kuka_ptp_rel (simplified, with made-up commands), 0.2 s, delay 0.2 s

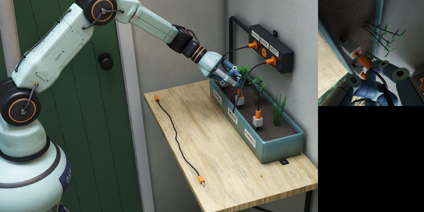R joints -26 40 86 -84 48 119, 679 144 172, 71 -44 -54, 47 -28 84, 16, tips 0 28 101, 9 4 149, -9 4 149. Torso joints 291. Camera 402 -1213 985, 0 84 -54, 99 -6 -8

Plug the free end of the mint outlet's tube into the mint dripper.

GRIP(1.6)
